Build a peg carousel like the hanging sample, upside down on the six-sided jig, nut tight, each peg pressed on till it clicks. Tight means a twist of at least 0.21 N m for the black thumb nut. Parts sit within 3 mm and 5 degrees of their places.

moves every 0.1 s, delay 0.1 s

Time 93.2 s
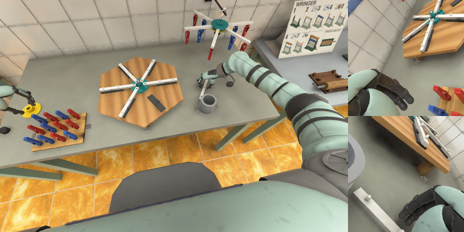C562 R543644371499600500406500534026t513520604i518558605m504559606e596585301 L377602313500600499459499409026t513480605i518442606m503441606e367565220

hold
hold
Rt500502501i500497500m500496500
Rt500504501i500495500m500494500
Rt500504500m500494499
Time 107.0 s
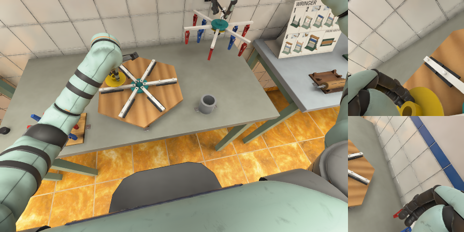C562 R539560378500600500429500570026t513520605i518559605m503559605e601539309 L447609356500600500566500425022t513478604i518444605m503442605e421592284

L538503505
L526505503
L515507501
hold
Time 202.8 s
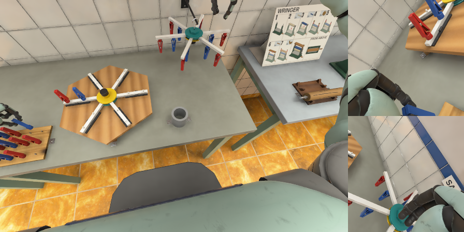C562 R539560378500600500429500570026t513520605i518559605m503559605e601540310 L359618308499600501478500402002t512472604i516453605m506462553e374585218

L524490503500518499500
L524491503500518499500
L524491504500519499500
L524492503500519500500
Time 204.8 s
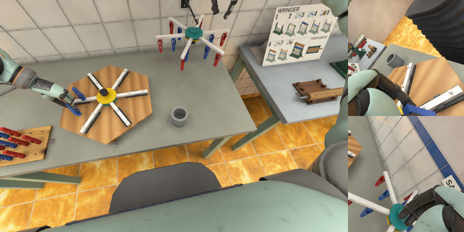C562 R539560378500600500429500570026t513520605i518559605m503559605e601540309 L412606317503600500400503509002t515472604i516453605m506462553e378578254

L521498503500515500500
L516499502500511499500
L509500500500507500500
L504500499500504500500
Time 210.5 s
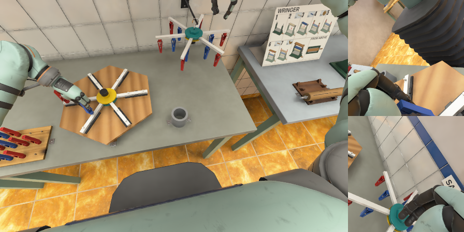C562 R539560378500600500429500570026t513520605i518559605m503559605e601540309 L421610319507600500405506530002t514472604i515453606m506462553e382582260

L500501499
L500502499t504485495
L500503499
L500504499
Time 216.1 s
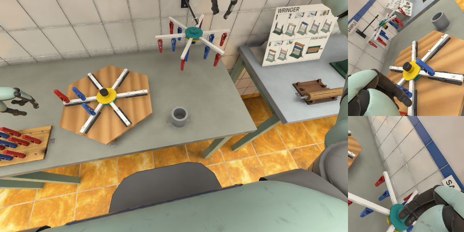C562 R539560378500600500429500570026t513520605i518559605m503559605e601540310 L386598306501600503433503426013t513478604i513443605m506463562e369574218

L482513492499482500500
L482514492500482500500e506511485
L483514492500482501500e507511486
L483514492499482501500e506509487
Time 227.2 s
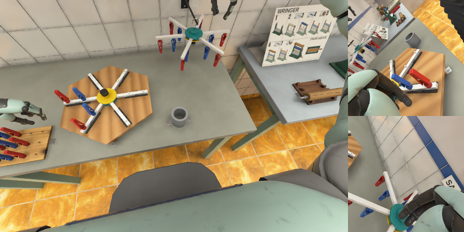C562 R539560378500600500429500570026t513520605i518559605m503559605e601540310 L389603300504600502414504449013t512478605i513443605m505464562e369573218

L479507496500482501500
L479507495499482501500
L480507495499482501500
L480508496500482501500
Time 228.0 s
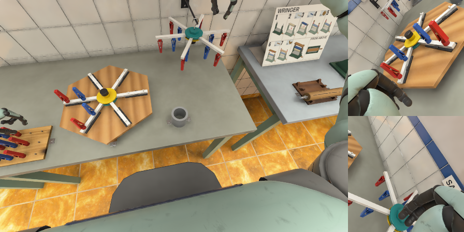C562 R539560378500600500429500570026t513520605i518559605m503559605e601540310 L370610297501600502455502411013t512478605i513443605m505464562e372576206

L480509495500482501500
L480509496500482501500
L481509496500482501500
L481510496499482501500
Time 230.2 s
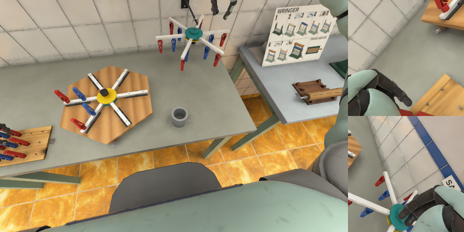C562 R539560379500600500429500570026t513520605i518559605m503559605e601540310 L350623294500600500518500402013t512478605i513443605m505464562e375580201

L501511499
L501515499
L501514499e506513502
L501509499
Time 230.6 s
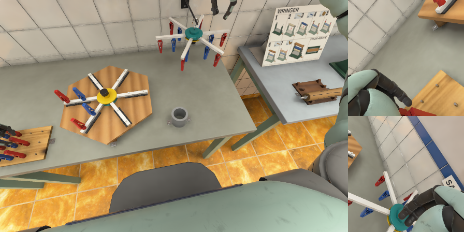C562 R539560379500600500429500570026t513520605i518559605m503559605e601540310 L350629294500600500518500402013t512478605i513443605m505464562e377584202

hold
hold
Lt500496500i499503500
Lt500494500i500505500
Lt500494500i500505500
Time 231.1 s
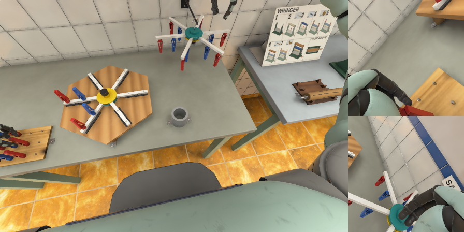C562 R539560379500600500429500570026t513520605i518559605m503559605e601540310 L350630294500600500518500402010t512477605i513444605m505464562e377585202

Lt500494500i500505500
Lt500494500i500505500
Lt500494500i501505500
Lt501496499i501504499
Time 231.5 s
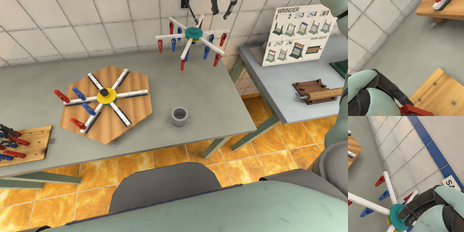C562 R539560379500600500429500570026t513520605i518559605m503559605e601540310 L350630294500600500518500402002t513471605i513449606m505464562e377585202

Lt501491497i501509497m500500498
Lt501486494i502514494m500500497
Lt501485494i502514494
Lt502484494i503515494m500500497
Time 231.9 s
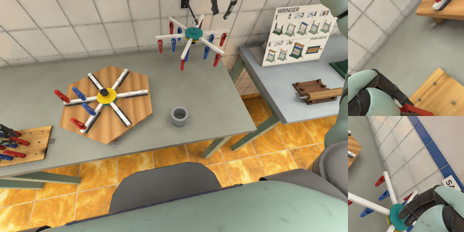C562 R539560379500600500429500570026t513520605i518559605m503559605e601540310 L350630294500600500518500402000t513470605i513450605m505463560e377585202

hold
Lm500500497
hold
hold
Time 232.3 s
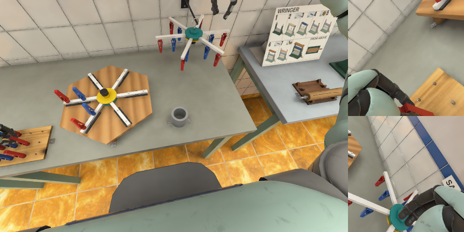C562 R539560379500600500429500570026t513520605i518559605m503559605e601540310 L350630294500600500518500402000t513469605i515450605m505463557e377585202

L502488501500501500500m500500497
L504478505500504500500
L512474516500509500500
L521474529501513500500
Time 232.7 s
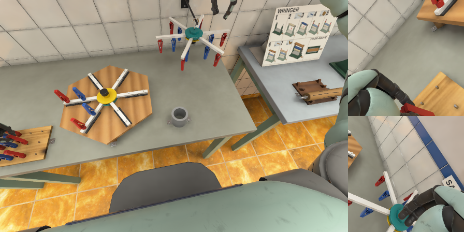C562 R539560379500600500429500570026t513520605i518559605m503559605e601540310 L351624296500600500514500401000t513469605i515450605m505463554e374581205

L527477537501515500500i501515495m500499499
L529481540501516500500
L529483541501516500500
L529485542501516500500e501504546
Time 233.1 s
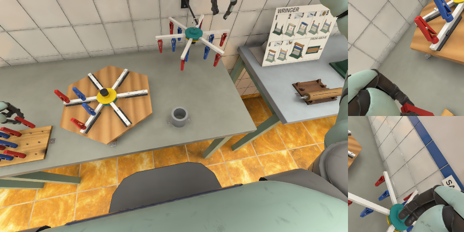C562 R539560379500600500429500570026t513520605i518559605m503559605e601540310 L363616313500600500491500400000t513469605i513450606m505462553e371579221

L530486542501516500500e505506548
L530487542501516499500
L530489542501515499500
L530490542501515500500
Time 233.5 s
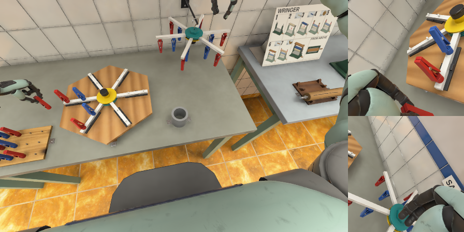C562 R539560378500600500429500570026t513520605i518559605m503559605e601540309 L376610332501600501466501406000t513469605i513450606m505462553e374580242

L530490542501516500500
L531490542501516500500
L531491542502515500500
L529493541502515500500
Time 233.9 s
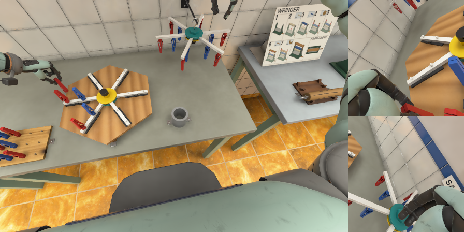C562 R539560378500600500429500570026t513520605i518559605m503559605e601540309 L389607351501600501444502417000t513469605i513450606m505462553e384577265

L528495539501514500500
L526496535501513500500
L519499526501510500500
L512501516501506501500
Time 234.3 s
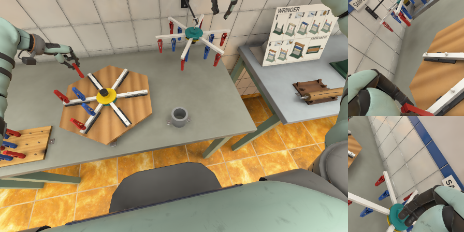C562 R539560378500600500429500570026t513520605i518559605m503559605e601539309 L401605368503600501428503431000t513469605i513450606m505462553e398568284

L506500506
hold
L500499498500500500500
hold
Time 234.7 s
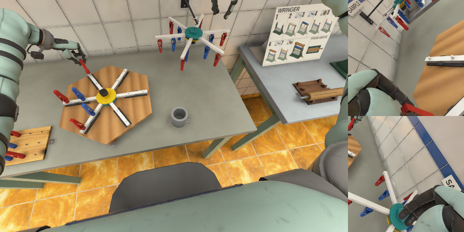C562 R539560378500600500429500570026t513520605i518559605m503559605e601539309 L403606372502600502425503433000t513469605i513450606m505462553e401566287

hold
hold
hold
hold
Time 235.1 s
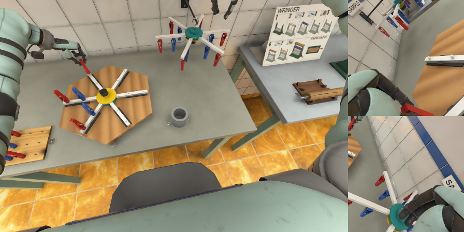C562 R539560378500600500429500570026t513520605i518559605m503559605e601540309 L403606372502600501425502434000t513469605i513450606m505462553e401566287

L500498496
L499498496
L500498497
hold
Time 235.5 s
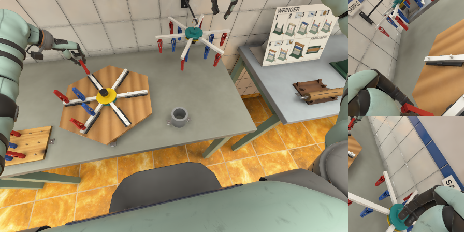C562 R539560378500600500429500570026t513520605i518559605m503559605e601540309 L403606371502600502425502433000t513469605i513450606m505462553e401567287

hold
hold
L500499497501500499500
L499500497502499497500
L499501497502498497500
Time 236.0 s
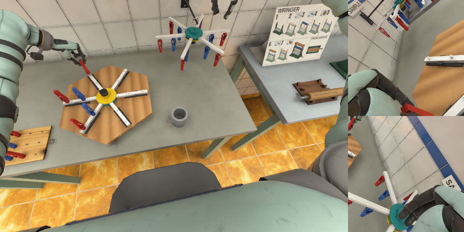C562 R539560378500600500429500570026t513520605i518559605m503559605e601540309 L402606371504600503426505433000t513469605i513450606m505462553e400568286

L499500497502499498500
L500500497t504485495i503515494
L500502498
L501504498
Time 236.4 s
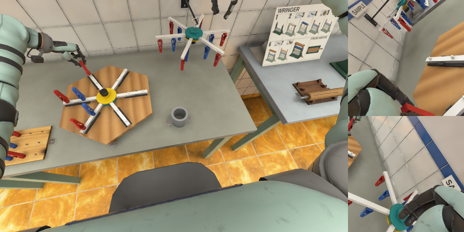C562 R539560378500600500429500570026t513520605i518559605m503559605e601540309 L402608371506600505427507432001t514470605i514451606m505462553e400569285

L501506498
L500509498
L500511498
L499511499
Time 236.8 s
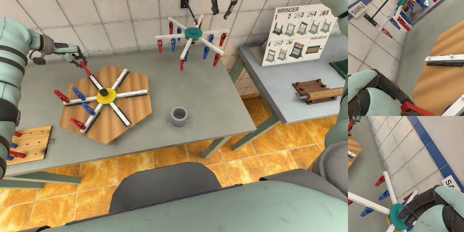C562 R539560378500600500429500570026t513520605i518559605m503559605e600540310 L402609372506600505427508433000t515469605i515451606m505462553e399570286

Lt500485494
hold
hold
L499504498
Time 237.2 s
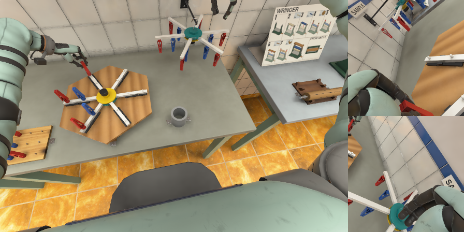C562 R539560379500600500429500570026t513520605i518559605m503559605e600540310 L402609372506600505427508433000t514468604i514449606m505462553e400569287

L499499497500500500500
L499496498
L500493498
L501493497
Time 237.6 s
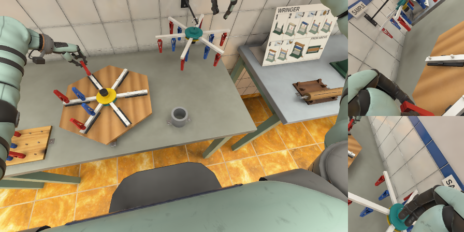C562 R539560378500600500429500570026t513520605i518559605m503559605e601540309 L403608371506600505427508432000t513468604i514449606m505462553e399570284

hold
L501497497
hold
hold
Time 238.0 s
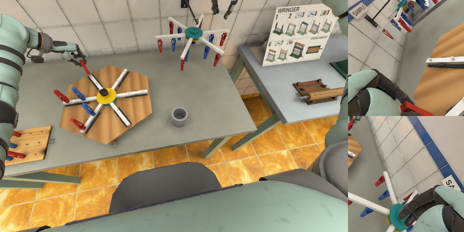C562 R539560378500600500429500570026t513520605i518559605m503559605e601539309 L403607371506600505427508433000t513468604i514449606m505462553e399570284

hold
hold
L499499498501500498500
L498500498502500497500
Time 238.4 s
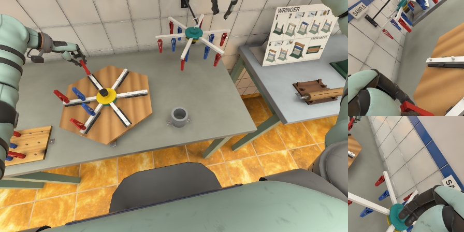C562 R539560378500600500429500570026t513520605i518559605m503559605e601539309 L403607371507600506427509433000t513468604i514449606m505462553e399570284

L498500498502499497500
L499500499502499497500
L499501499
L500502498
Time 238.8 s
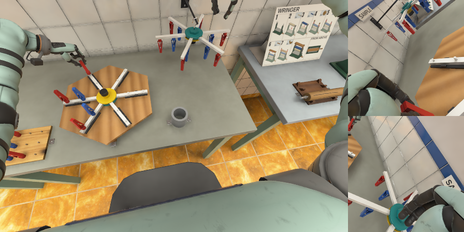C562 R539560378500600500429500570026t513520605i518559605m503559605e601540309 L402608371511599508428514432000t513468604i514449606m505462553e399571284

L501503498
L501504498
hold
hold
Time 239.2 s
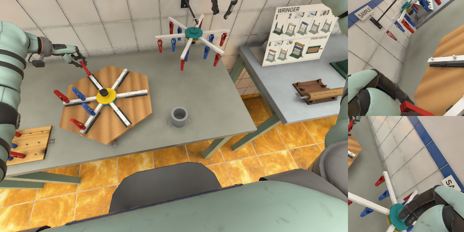C562 R539560378500600500429500570026t513520605i518559605m503559605e601540309 L402609371511599509428514432000t513468604i514449606m505462553e399571284

hold
L500504498
L500506498
L500507498
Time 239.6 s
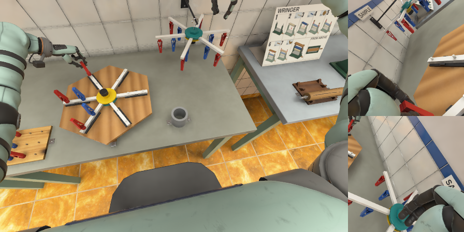C562 R539560378500600500429500570026t513520605i518559605m503559605e601540309 L402610371511599509428514432000t513468604i514449606m505462553e399571284

L500508498
hold
Lt503486495
hold
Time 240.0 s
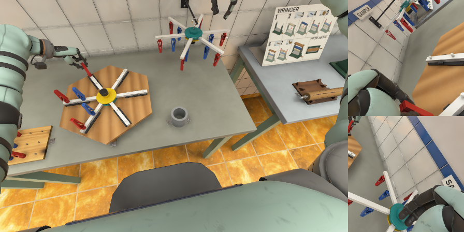C562 R539560378500600500429500570026t513520605i518559605m503559605e601540310 L402611371511599509428514432000t513468604i514449606m505462553e399572285

hold
L500500498t502489497i501512496
L500498498t501496499i500504499
L500498498t500500499i500499500
Lt500501500i500499500
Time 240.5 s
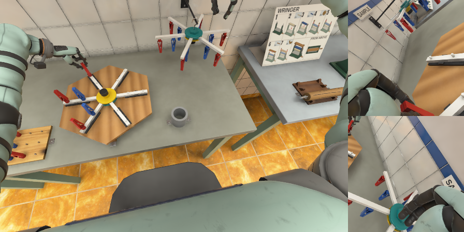C562 R539560378500600500429500570026t513520605i518559605m503559605e601540309 L402610371511599508428514432001t513469604i514448606m505462553e399572284

Lt500502500i500499500
L501498498t500502500i500498500
Lt500503500i500497500
hold
Lt500503500i499500499m500501504
